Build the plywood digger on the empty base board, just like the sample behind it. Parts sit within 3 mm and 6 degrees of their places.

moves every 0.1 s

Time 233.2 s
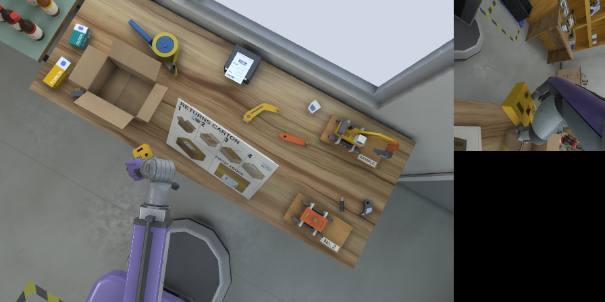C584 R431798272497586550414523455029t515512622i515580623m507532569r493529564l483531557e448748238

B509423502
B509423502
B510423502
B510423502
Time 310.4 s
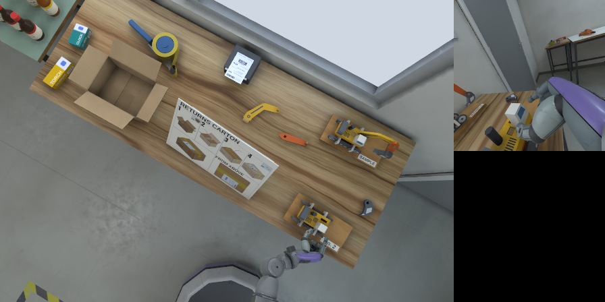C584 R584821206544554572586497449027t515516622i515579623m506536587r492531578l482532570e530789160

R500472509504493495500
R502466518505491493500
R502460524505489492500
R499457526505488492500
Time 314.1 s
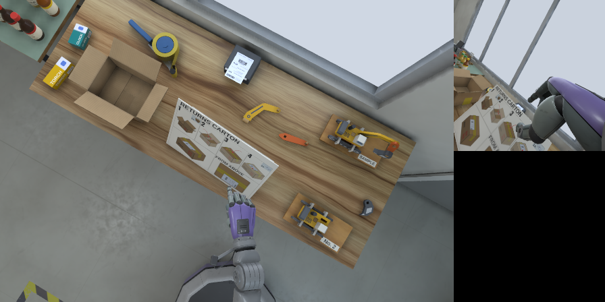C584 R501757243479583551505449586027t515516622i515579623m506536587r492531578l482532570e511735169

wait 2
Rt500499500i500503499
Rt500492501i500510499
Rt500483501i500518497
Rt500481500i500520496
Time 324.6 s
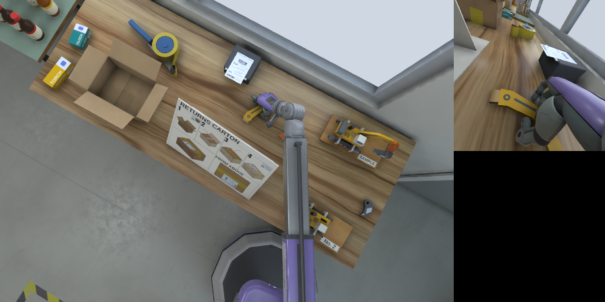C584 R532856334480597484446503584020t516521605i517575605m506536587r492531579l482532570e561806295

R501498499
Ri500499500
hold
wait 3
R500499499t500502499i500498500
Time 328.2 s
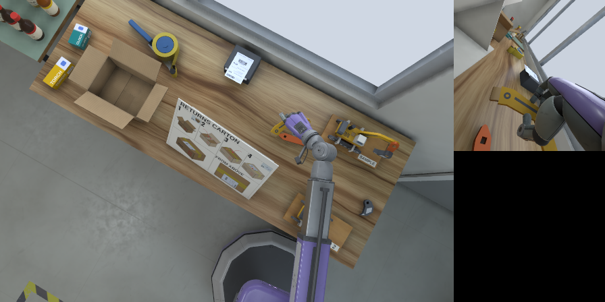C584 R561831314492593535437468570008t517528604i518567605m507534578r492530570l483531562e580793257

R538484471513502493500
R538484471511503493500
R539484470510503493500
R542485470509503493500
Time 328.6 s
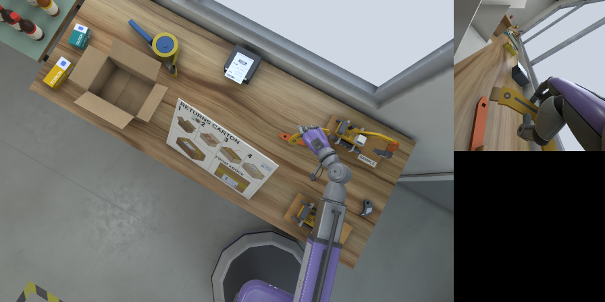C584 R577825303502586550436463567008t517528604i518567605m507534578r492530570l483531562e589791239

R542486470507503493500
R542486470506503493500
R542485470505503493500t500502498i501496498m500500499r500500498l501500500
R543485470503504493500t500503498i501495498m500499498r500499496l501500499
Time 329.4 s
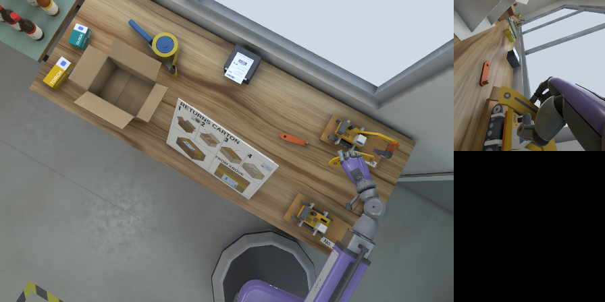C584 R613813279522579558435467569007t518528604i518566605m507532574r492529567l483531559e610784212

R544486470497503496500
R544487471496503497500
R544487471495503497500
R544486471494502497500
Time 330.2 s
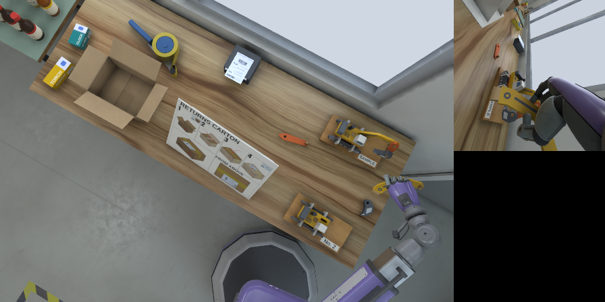C584 R649803255530584546438481576007t518528604i518566605m507533573r492529567l483531559e635770197

R525492484497501498500
R514495490
R506498495499500499500t499502498i500497499m500500501
Rm500500503r499501500l500500503
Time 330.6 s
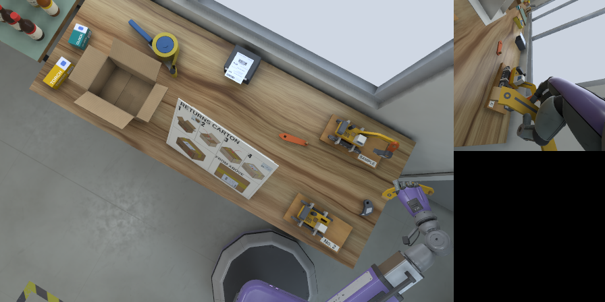C584 R655801251532584544438484576007t517528604i518567605m507533573r492529567l483531559e641767194

Rm500501504r499501501
Rt499501498r500500502l500500504
R500499500m500501502r500500501
hold
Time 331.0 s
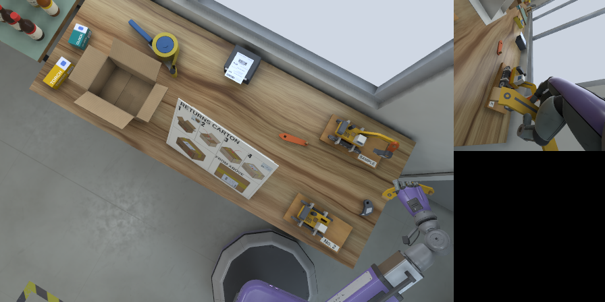C584 R655801252532584543438484577008t517527604i518567605m507534577r492530570l483531562e641767194

hold
R500500500
hold
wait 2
B499502500
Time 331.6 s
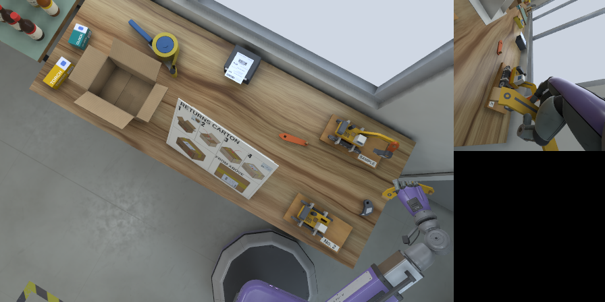C584 R655801252532584543438484577008t517527604i518567605m507534577r492530570l483531562e641767194

B496508500
B492516500
B488525500
B484533499
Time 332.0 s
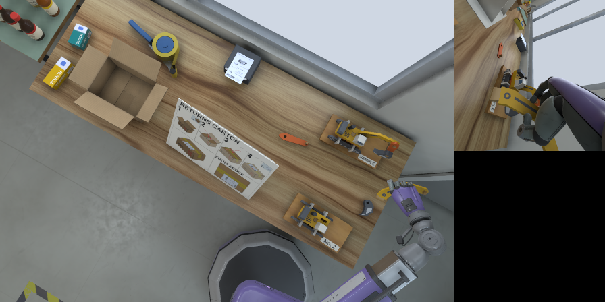C584 R648801251532584543438484577008t517527604i518567605m507534577r492530570l483531562e634767194

B480541499
B477547499
B474552499
B472556499
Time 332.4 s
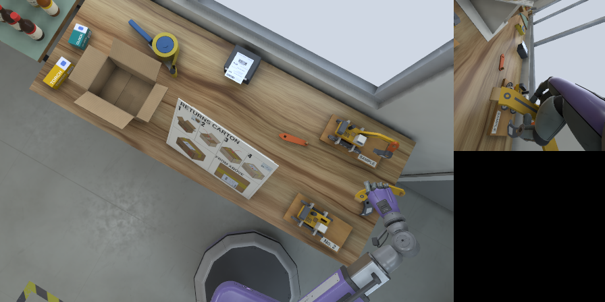C584 R627801250532584543438484577008t517527604i518567605m507534577r492530570l483531562e612767192

B470559500
B470561500
B470561499
R499499500 B471560499
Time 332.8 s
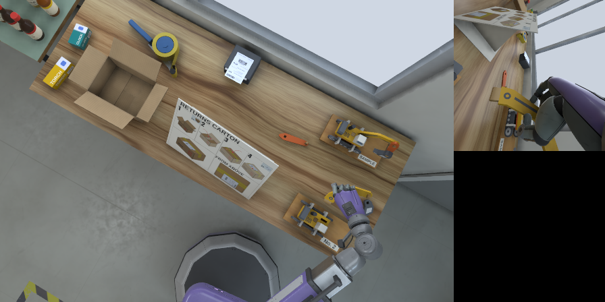C584 R598801248532584543438484577008t517527604i518567605m507534577r492530570l483531562e584767191

B471558499
B473554499
B476549499
B479543499
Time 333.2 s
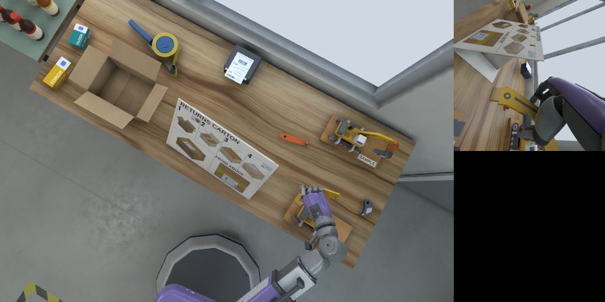C584 R572801247533584543438485577008t517527604i518567605m507534577r492530570l483531562e558767189

B482536500
B486529500
B490520500
B495511500
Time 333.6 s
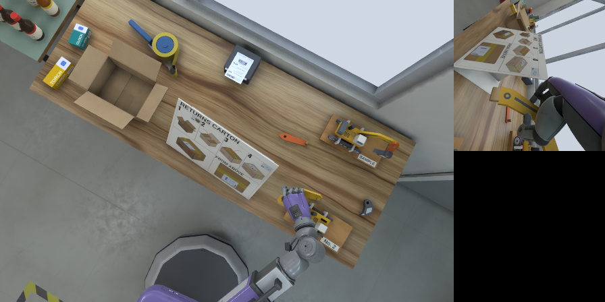C584 R558801246533584543438485577008t517527604i518567605m507534577r492530570l483531562e544767189

hold
hold
hold
hold
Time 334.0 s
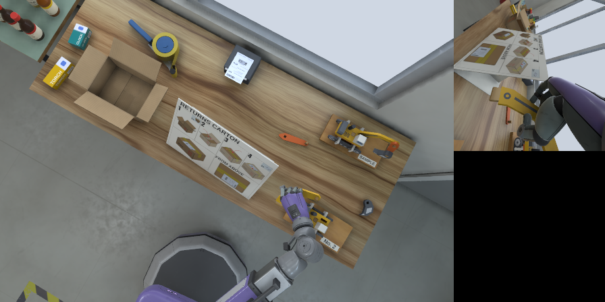C584 R557801246533584543438484577008t517527604i518567605m507534577r492530570l483531562e543767189

hold
R507498495502500500500
R515497489504500499500
R526496482508499497500
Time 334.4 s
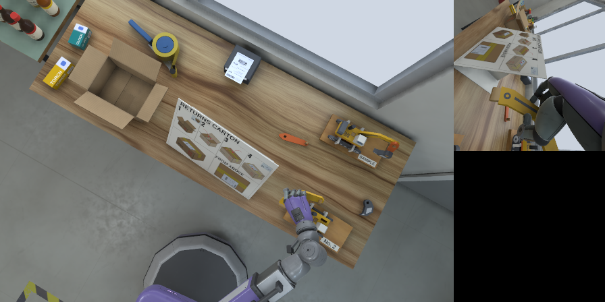C584 R562800244533582546438482576008t517527604i518567605m507534577r492530570l483531562e545768186

R534496478512497495500
R540495475516496493500
R542496473519496491500
R542497473520497490500
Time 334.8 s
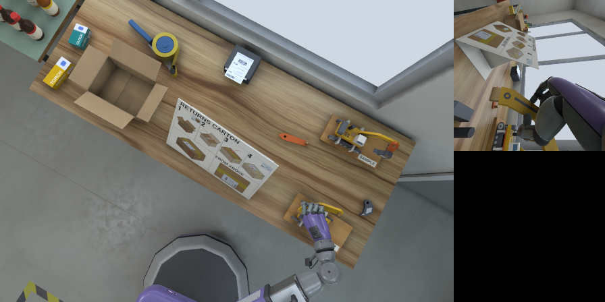C584 R578798234538565566431471567008t517527604i518567605m507534577r492530570l483531562e557774173

R541500474521499490500
R538504475521500489500
R534509475521502489500t500502499i501496498
R528517476520504490500i501495498m500500499r500500498l501500500
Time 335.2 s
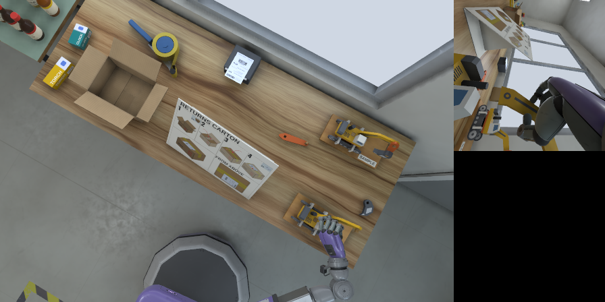C584 R594800224546536581427463557008t517527604i518567605m507534577r492530570l483531562e569787160

R520525478518505493500t500503499m500499498r500500497l501500499
R511527483513505496500m500499497r500500496l501500498
R504523488507503499500
R500514494503502500500m500500498r500500497
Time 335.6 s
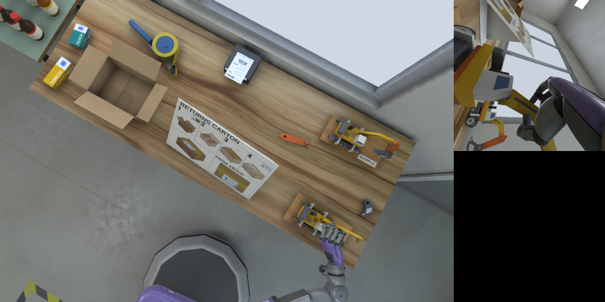C584 R599809218551520583428457555007t518527605i518566605m507533574r492530567l483531560e571805153

Rr500500497l501500499
R499501499
Rt499502498i500497499m500500501r499500500l501501502
Rm500500503r499500502l501501503
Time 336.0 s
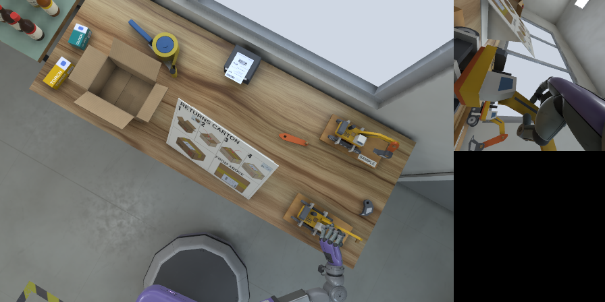C584 R598810217552520583429457555007t518527605i518566605m507533574r492529567l483531559e570806152

Rl500500504
Rm500501503r500500501
hold
hold
R500501500
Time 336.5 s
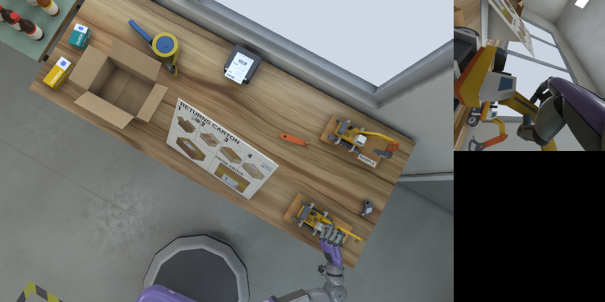C584 R598810217552520583429457555008t517528604i518567605m507534577r492530569l482530562e570806152

R500503501499501500500
R499504501499502499500
R499504500499503499500
R500503500
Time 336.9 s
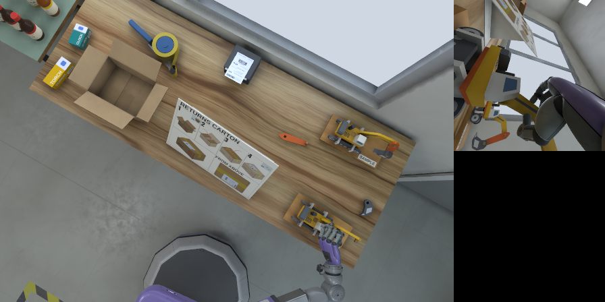C584 R599812218555520581430458558008t517528604i518567605m507534577r492530569l482530562e569807153

R500502500499501500500
R499502500
R499503500
R500504500
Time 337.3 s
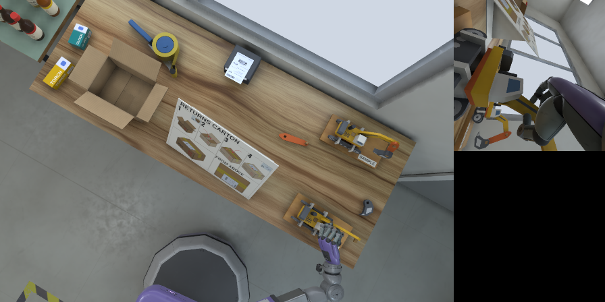C584 R599814218555521581430458558008t517528604i518567605m507534577r492530569l482530562e568808153

R500505500
R499506499
R499506500
R500505500
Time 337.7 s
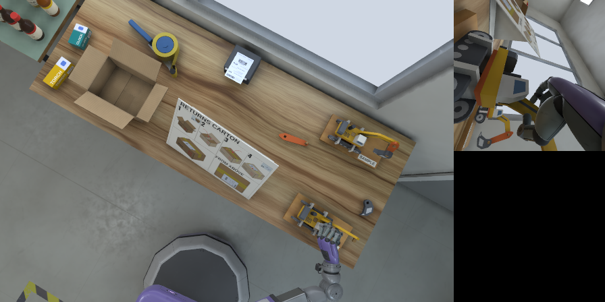C584 R598816218555521581430458558008t517528604i518567605m507534577r492530569l482530562e568810153

R500503500
R500502499
hold
hold
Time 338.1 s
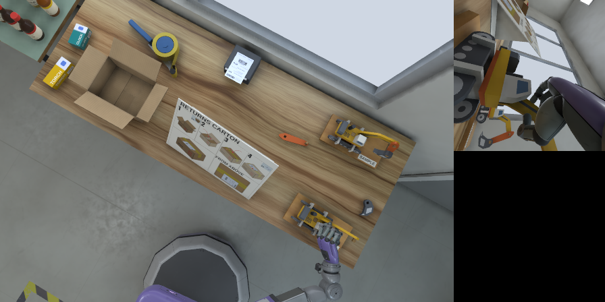C584 R599817218555521581430458558008t517528604i518567605m507534577r492530569l482530562e569811153

hold
Rt499501499i500498499r499500500
Rt500499500i500499500r500500499l500500499
Ri500501500r500500499l500500499
Rt500499500r501500500l501500500
Rt500499500i500502500l500500501
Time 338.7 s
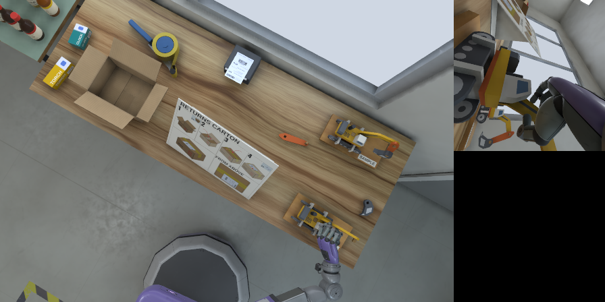C584 R599817218555521581430458558009t517527604i518568605m507534577r492530569l482530562e569811153

Rt500498500
Rt499495500i499505500r499500500l500500501
Ri499505500m500501505r499501504l500501504
Rt500497500m499502507r499500503l500501502
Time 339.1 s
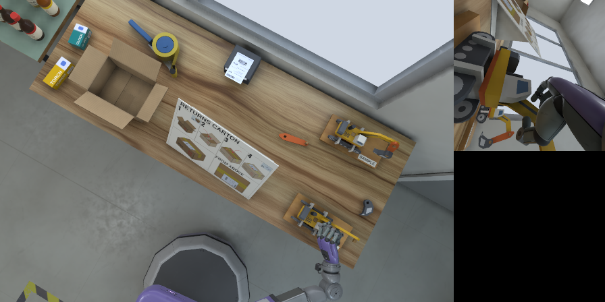C584 R599817218555521581430458558016t516522604i517573605m507534580r492530572l482531564e569811153

Rm499502507r499501503l500501502
Rm500501503r500501503l500501502
Rm500501503r500501503l500501503
Rr500501503
Rr500500503l500501504
hold
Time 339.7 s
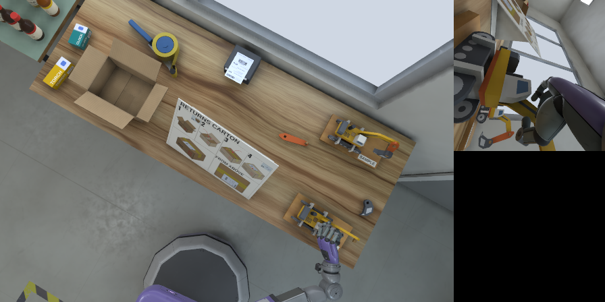C584 R599817218555521581430458558018t517522605i517574605m506536586r492531577l482532569e569811153

R499499499
R496498495
R492496490i500501500
R488495486
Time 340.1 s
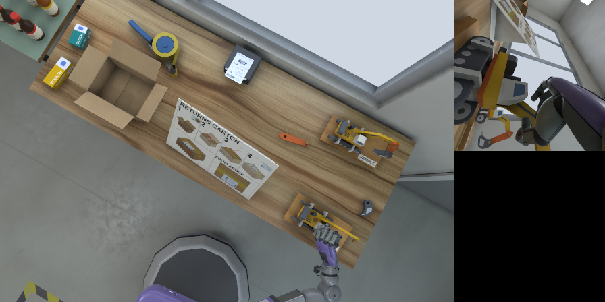C584 R596816215555521581430458558018t517522605i517574605m506536586r492531578l482533570e567810151

R486493486499500501500
R485489493495500504500
R483485504491498508500
R481485519487497513500
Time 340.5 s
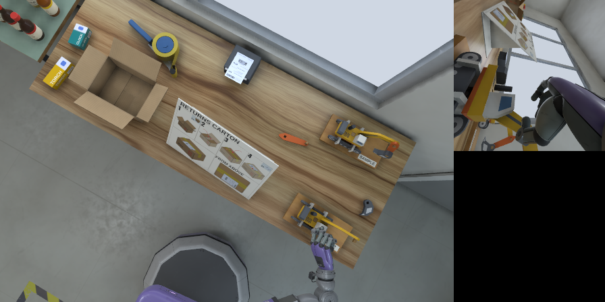C584 R590812214552533579433458561019t517522605i517575605m506536587r492531578l482533570e561804149

R481487531485497517500
R483491539484497519500
R485496543485498520500
R487501545485500520500
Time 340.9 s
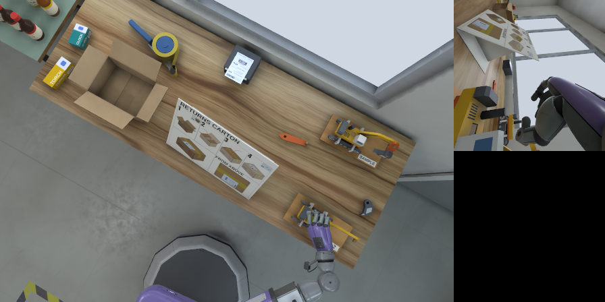C584 R582810230536562570442456569019t517522605i517575605m506536587r492531578l482533570e560791163

R489505546485502520500
R490508545486503519500
R491511546486505519500
R492513545487507519500
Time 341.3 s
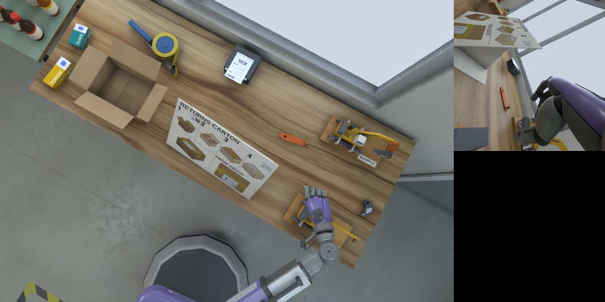C584 R578815249520583552459459581019t517522605i517575605m506536587r492531578l482533570e562786184

R492515545487508518500
R492518545487509518500
R492519544487511517500
R492520544487512516500
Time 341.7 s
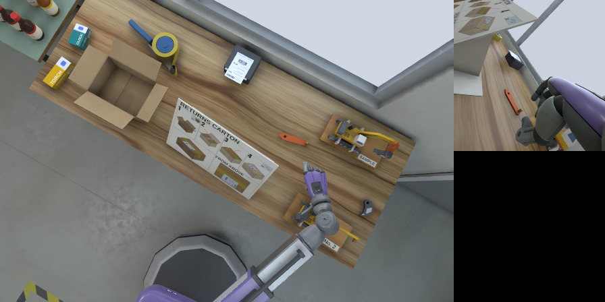C584 R574823267503594533480468593019t517522605i517575605m506536587r492531578l482533570e563786205

R493521543488513515500
R493523543488514514500
R492524543489515513500
R492524542489515512500
